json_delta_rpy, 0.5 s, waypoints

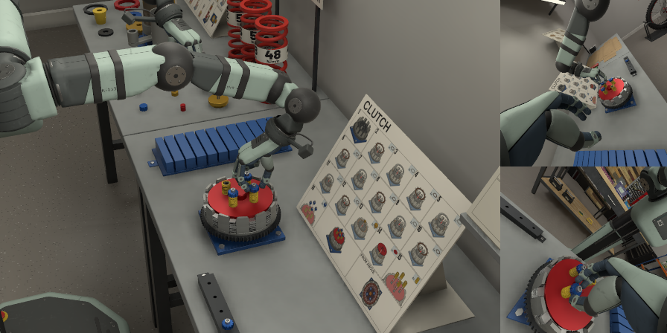R 518 -263 124, 0 0 -100, -96 27 0, 19, tips 11 24 104, 20 56 105, 6 56 105, -8 36 47. L 458 31 253, -5 -26 -97, -51 84 -20, 29, tips 13 -18 105, 20 -60 105, 5 -60 106, -8 -34 55. Base. Camera 95 -1469 1054, 27 78 -57, 94 -33 -1

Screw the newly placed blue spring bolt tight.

{"right": {"position": {"x": -0.2, "y": 0.5, "z": 5.6}, "rotation": {"roll": -0.3, "pitch": 0.0, "yaw": 52.9}, "grip": 0.34, "thumb": {"thumb_x": 0.9, "thumb_y": -4.3, "thumb_z": 0.0}, "index": {"index_x": -0.9, "index_y": 3.7, "index_z": 0.5}, "middle": {"middle_x": 0.0, "middle_y": 3.9, "middle_z": 0.2}, "ring": {"ring_x": 0.0, "ring_y": -2.0, "ring_z": 5.0}}, "left": {"position": {"x": -0.2, "y": 0.5, "z": 0.1}, "rotation": {"roll": 0.1, "pitch": 0.0, "yaw": 0.0}, "thumb": {"thumb_x": 0.1, "thumb_y": 0.1, "thumb_z": 0.0}, "index": {"index_x": 0.0, "index_y": -0.1, "index_z": 0.0}, "middle": {"middle_x": 0.0, "middle_y": -0.1, "middle_z": 0.0}, "ring": {"ring_x": 0.0, "ring_y": -0.1, "ring_z": -0.7}}}
